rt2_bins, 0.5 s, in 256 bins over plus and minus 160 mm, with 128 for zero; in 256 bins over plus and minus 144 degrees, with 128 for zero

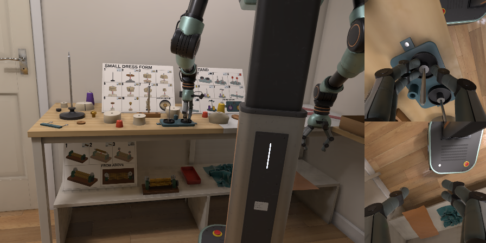R 111 -246 767, 0 0 -100, 0 100 0, 59, tips 0 -39 145, 12 38 146, -12 38 146. L 298 325 799, 0 0 -100, -99 13 0, 19, tips 0 18 146, 12 -17 146, -12 -17 147. Base. Camera -1035 200 1151, 96 10 -27, 12 -99 6

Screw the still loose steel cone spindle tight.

0 128 128 128 128 128 128 134 128 128 128 128 128 128 128 128 128 129 126 128 128 128 181 217 128 128 128 128 128 128 128 128 128 128 128 128
